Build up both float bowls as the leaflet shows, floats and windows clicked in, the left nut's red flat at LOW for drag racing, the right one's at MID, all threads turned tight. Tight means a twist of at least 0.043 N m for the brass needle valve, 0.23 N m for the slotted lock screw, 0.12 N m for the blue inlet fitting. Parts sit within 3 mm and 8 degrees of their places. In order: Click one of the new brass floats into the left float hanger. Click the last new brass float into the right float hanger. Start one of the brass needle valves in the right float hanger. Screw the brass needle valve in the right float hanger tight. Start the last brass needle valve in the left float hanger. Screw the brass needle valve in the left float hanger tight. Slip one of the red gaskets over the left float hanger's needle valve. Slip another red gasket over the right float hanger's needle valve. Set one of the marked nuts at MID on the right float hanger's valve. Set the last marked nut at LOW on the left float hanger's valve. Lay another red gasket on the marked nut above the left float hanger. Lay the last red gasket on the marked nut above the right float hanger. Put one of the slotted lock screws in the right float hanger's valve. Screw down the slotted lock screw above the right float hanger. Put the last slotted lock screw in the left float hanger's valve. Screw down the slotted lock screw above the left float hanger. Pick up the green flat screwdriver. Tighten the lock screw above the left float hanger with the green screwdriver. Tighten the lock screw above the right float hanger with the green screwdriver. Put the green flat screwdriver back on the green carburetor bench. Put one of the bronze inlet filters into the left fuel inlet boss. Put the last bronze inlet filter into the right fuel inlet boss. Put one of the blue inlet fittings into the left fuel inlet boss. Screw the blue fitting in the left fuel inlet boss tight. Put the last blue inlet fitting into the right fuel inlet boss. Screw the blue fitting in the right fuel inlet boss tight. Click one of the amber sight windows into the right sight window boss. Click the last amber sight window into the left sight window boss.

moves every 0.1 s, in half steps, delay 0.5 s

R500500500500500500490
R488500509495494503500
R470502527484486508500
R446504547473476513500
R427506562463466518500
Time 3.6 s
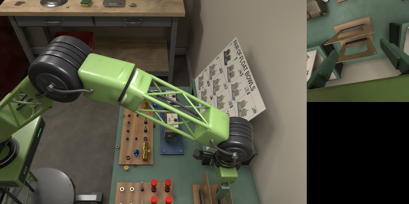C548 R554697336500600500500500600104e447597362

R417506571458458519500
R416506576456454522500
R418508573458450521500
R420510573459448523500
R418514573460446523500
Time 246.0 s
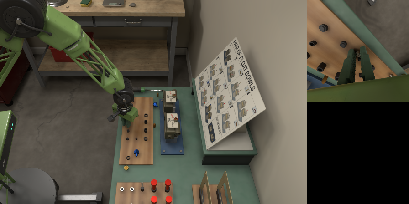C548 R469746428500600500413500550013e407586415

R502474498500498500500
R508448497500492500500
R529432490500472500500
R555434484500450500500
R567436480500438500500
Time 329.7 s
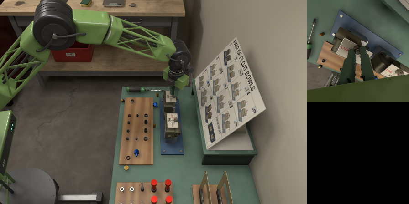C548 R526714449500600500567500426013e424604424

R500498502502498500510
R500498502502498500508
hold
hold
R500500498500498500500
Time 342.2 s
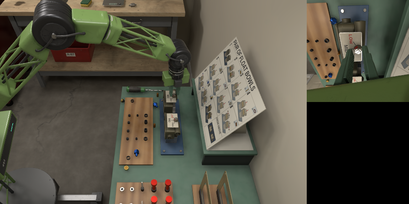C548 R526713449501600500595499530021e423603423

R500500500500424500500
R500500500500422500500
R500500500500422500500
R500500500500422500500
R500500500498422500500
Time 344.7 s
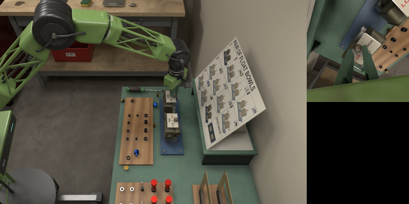C548 R526713449500600500435500424021e423603424

hold
hold
R500500500500500500491
hold
hold
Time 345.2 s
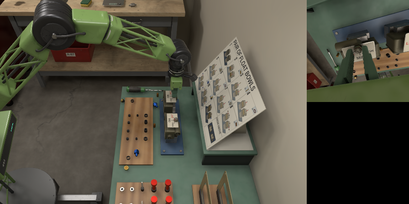C548 R526713449500600500503500400021e423603424

hold
hold
R500504500
hold
hold
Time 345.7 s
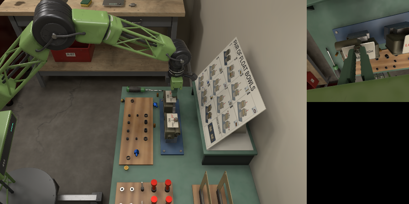C548 R526713449500600500505500400012e423603423

R500500500500500500495
hold
hold
hold
R500500500500502500497
R500500500500528500497
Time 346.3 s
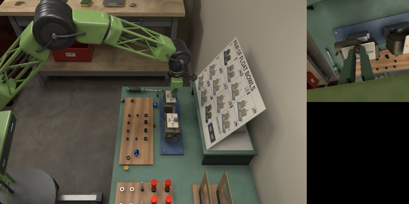C548 R526713449500600500505500400012e423603423

R500500500500560500497
R500500500500574500500
R500500500500578500500
R500500500500578500500
R500500500500578500500
R500500500500578500500
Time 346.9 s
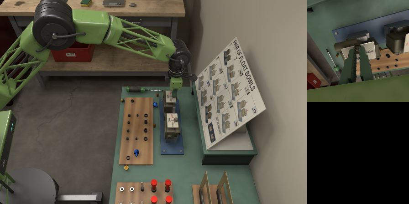C548 R526714449500600500496500400010e423604423

R500500500500578500500
R500500500500578500500
R500500500500578500500
R500500498500578500500
R500500498500578500500
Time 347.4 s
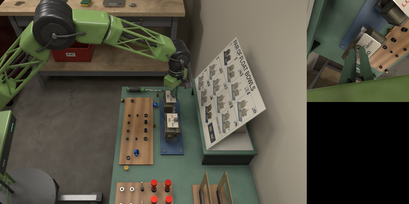C548 R526714449500600500435500424010e423603424

R500500500500578500500
R498500500500578500500
R498500500500578500500
R498500500500578502500
R498500500500578502497
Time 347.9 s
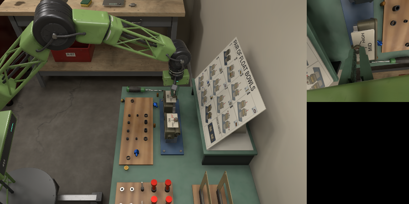C548 R527714449501600500400501497010e423603424

R498500500500578500500
R498500500502578500500
R498500500502578500500
R498500500500578500500
R500500500500578500500
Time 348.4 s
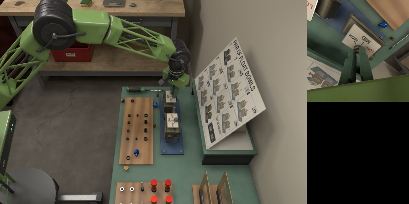C548 R527714449500600500425501566010e424604424

R500500502500578500500
R500500502500578500500
R500500500500578500500
R500500500502576500500
R500500500502552500500
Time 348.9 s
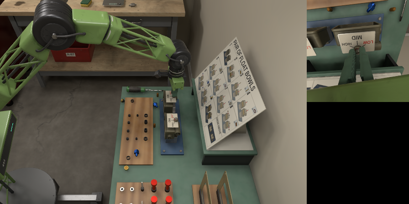C548 R526714449501600500491500600010e423603424

R500500500500520500497
R500500500500502500497
R500500500500500500497
R500500500500500500497
R500500500500500500497
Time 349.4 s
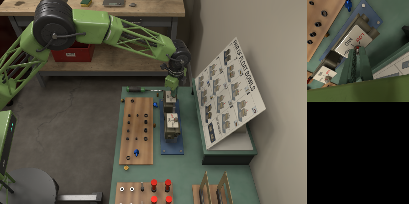C548 R526714449500600500561500579010e424604424

R500500500500500500497
R500500500500500500497
R500500500500500500497
R500500500500500500497
R500500500500500500497
R500500500500500500497
hold
R500502500500500500497
R500502500500500500497
R500502500500500500497
R500502500500500500497
R500502500500512500497
R500502500500542500497
R500502500500568500500
R500502500500578500500
R500502500500580500500
R500502500500578500500
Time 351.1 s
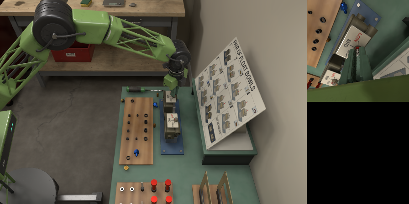C548 R526714449500600500568500573010e424604424

R500502500500578500500
R500502500500580500500
R500502500500578500500
R498502500500578500500
R498500500500580500500
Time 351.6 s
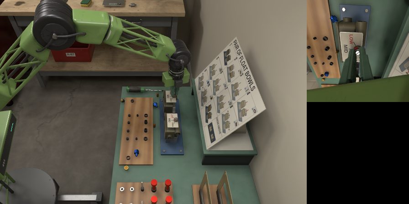C548 R526714449500600500596500530010e424604424

R498500500500578500500
R498500500500578500500
R498500500502566500500
R498500500502536500500
hold
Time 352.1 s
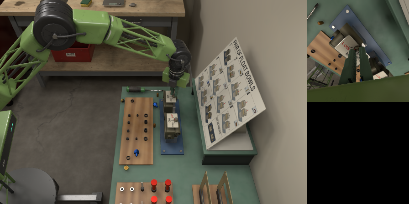C548 R527714449500600500586499449010e424604424

hold
R500500500500500500500
hold
hold
hold
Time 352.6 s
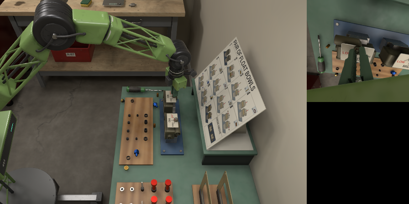C548 R527714449501600500542500409010e423603423

R500500500500500500511
hold
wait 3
R498498500500478502500
R498498500500446502500
R500498500500428500500
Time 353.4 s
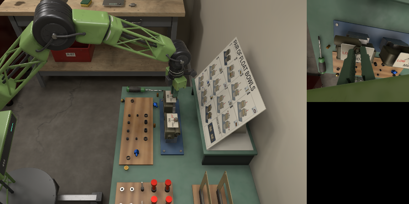C548 R527713448501600500541500409019e423603423

R500498500500422500500
R500500500500420500500
R500500500500420500500
R500500500500420500500
R500500500500418500500
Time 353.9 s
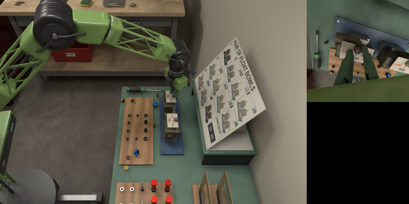C548 R526714449500600500558500419021e424604423

R500500500500418500500
R500500500500420500500
R500500500500420500500
R500500500500420500500
R500500500500420500500
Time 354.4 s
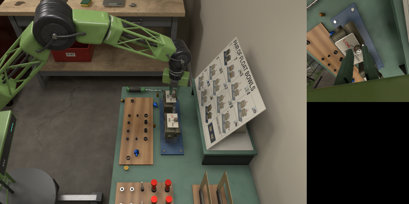C548 R526713449500600500598500483021e424604423

R500500500500420500500
R500500500500420500500
R500500500500420500500
R500500500500420500500
R500500500500420500500
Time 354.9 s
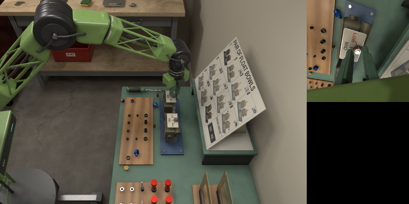C548 R526713449500600500582500557021e424604424

R500500500500420500500
R500500500500420500500
R500500500500418500500
R500500500500418500500
R500500500500420500500
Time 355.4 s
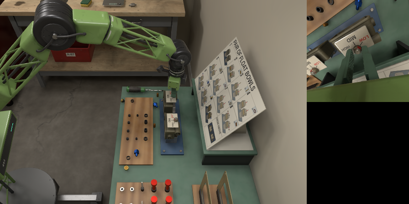C548 R526713449500600500526500597021e424604424

R500500500500420500500
R500500500500420500500
R500500500500438500500
R500500500500472500500
hold
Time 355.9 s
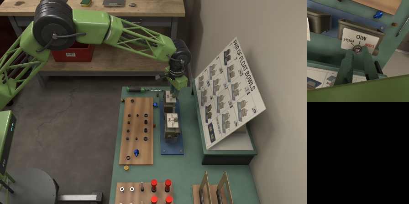C548 R526713449500600500443500582021e424604424

hold
R500500500500500500491
hold
hold
hold
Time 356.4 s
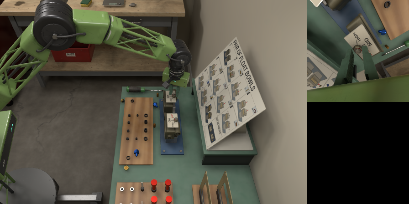C548 R526713449500600500407500536021e424604424

R500502500
R500504500
R500504500
hold
R500502500500500500494
hold
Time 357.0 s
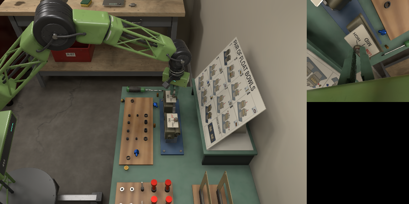C548 R526713449500600500407500536012e424604424

hold
hold
R500502500500518500504
R500502500500552500500
R500502500500574500500
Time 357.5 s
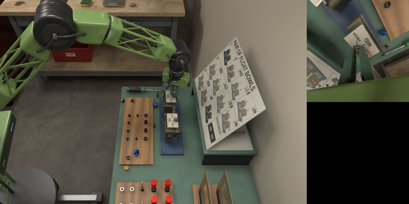C548 R527714449500600500407500536011e424604424

R498502500500582500500
R498502500500582500500
R498502500500582500500
R500502500500582500500
R500502500500582500500
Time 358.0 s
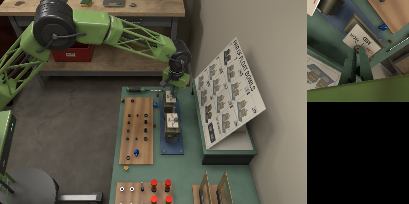C548 R527714449500600500419500559010e424604424

R500502500500582500500
R500502502500580500500
R500502502502580500500
R500502500502582500500
R500502500500582500500
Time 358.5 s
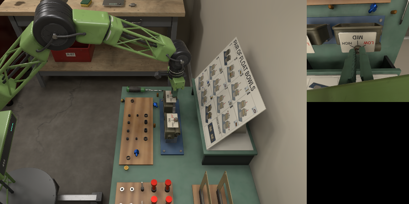C548 R527714449500600500484500599010e424604424

R500502500500580500500
R500502502500580500500
R500502500500580500500
R500502500500580500500
R500502500502582500500
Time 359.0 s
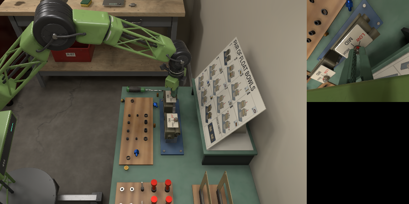C548 R527714449500600500559500581010e424604424

R500502500500582500500
R500502500500580500500
R500502502500580500500
R500502500500580500500
R500502500500580500500
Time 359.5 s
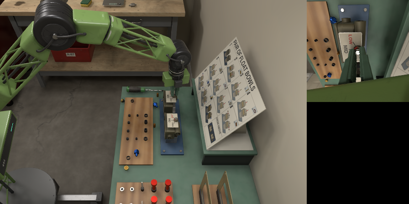C548 R527714449500600500599500516010e424604424

R500502500500582500500
R500502500500582500500
R500502500500562500500
R500502500500528500500
R500502502500508500511
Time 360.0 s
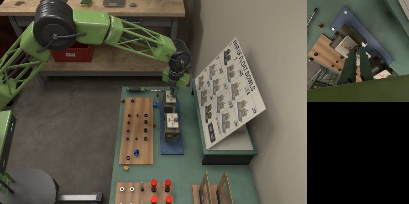C548 R527714449500600500582500442010e424604424

hold
hold
R500502500500498500500
hold
hold
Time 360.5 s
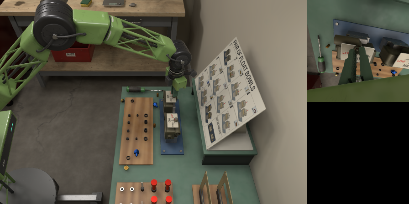C548 R526714449500600500542500409010e424604424

hold
R494478502500494500500
R486460505498486498529
R467466514498464498500
R451490523496442498500
R444500528494432496500
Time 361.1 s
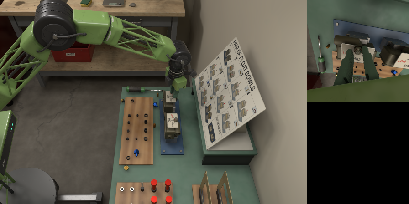C548 R526714449500600500542500409021e424604424

R442502528494432496500
R446506527494432498500
R450508531494432498500
R452508535494432498500
R454510535494434498500
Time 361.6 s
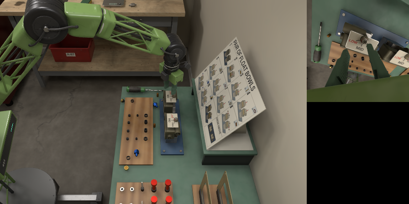C548 R520708452502600498565498424048e417597425

R462512532494442498500
R470510530496450498500
R477508523496462498500
R485506515498476500500
R493504510500488500500
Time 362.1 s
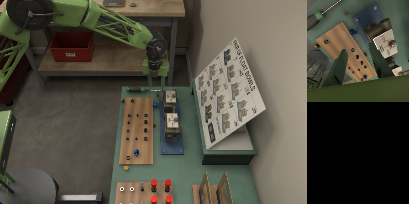C548 R505710460507600495598492481050e406589431

R498500504500496500500
R500498500
hold
hold
hold
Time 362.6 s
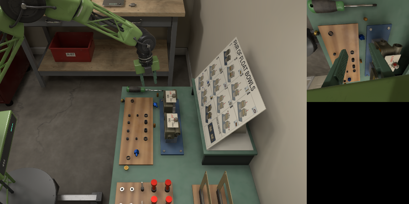C548 R497713467511599495597491523050e401586435

hold
R502500500 B499501500
R506500500 B498501500
R506500500 B497500500
R510500497 B496501500
R512500501 B494501500
R512502501 B493501500
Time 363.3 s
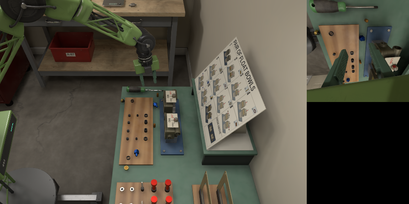C548 R497713468511599495596491525050e401586435

R514500497 B492502500
R518502503 B492502500
R520500501 B491502500
R522500501 B490502500
R522498499 B488502500
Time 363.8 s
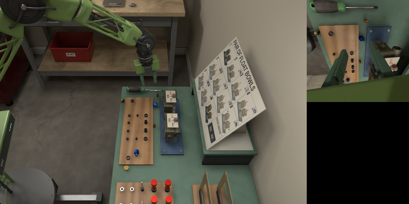C548 R497713468511599495596491525050e400587435

R524500500 B488502500
R526502498 B487503500
R528502500 B487503500
R528498498 B486502499
R530498500 B485502499
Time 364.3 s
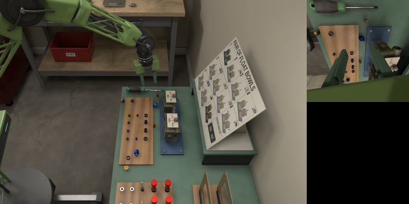C548 R497713468511599495596491525050e398590435

R530502500 B485503500
R530502502 B485503500
R532500498 B484503500
R534498500 B484503500
R534500502 B484504500
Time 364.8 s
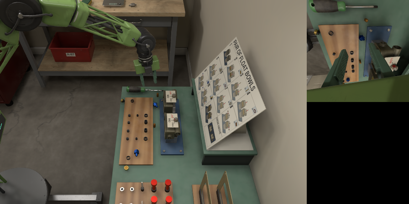C548 R497712467511599495596491525050e396594435

R534504502 B484504500
R532500500 B483503500
R532498498 B483503500
R532502500 B484503500
R534502502 B485503500
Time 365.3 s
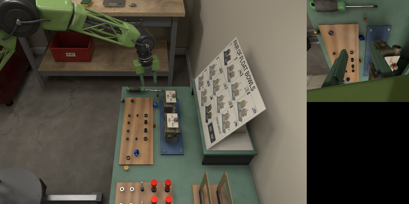C548 R497712467511599495596491525050e392599435

R532500500 B485503499
R532500500 B484503499
R530500498 B485503500
R528500500 B486503500
R528502500 B486502500
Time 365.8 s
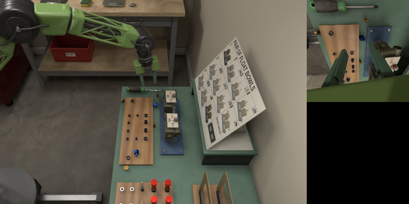C548 R497713468511599495596491525050e389606436

R526500500 B486502500
R526498500 B487503500
R524502502 B488502500
R522502499 B489502500
R520498499 B490502500
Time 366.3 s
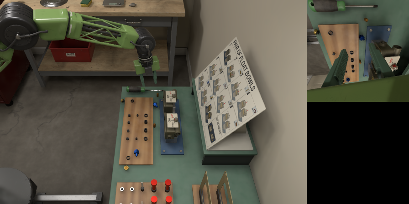C548 R497713467511599495596491525050e387613436

R518502503 B491502500
R516502499 B492502500
R514500501 B493501500
R514498499 B494501500
R512500501 B495501500
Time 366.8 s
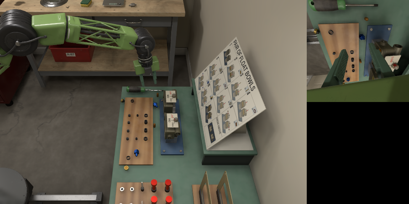C548 R497712467511599495596491525050e384619436

R508502499 B496501500
R506500498 B497501500
R504500500
hold
hold
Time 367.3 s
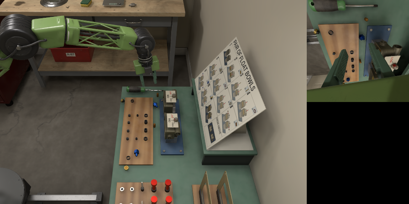C548 R497712467511599495596491525050e383623436

hold
R489506509498484498500
R477516520496468496500
R466520530492452497500
R460526535490440495500
R456528539489436493500
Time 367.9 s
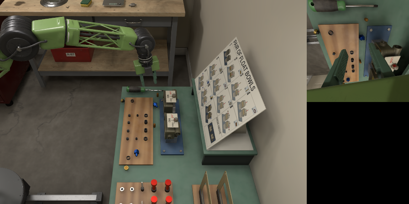C548 R497713467511599495596491525050e383625437

R454526539489436493500
R454528539489436493500
R454528537487436493500
R456528539487436493500
R460530539487438493500
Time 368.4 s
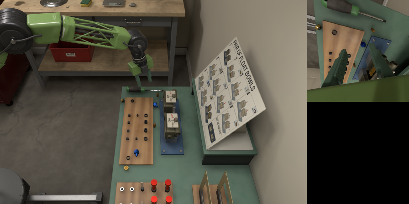C548 R492717472515599494585490552050e377618440

R472536530490448495500
R481542523494462496500
R497542510496480498500
R504532504498494498500
R504518502
